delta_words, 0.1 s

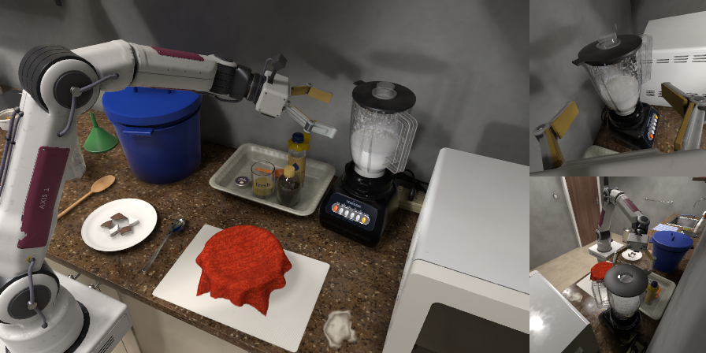R 155 480 824, 94 34 -6, -6 1 -100, 144. Camera 807, -1 63 78, 100 1 0

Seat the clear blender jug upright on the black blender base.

R left 6 up 2 tipaway 0
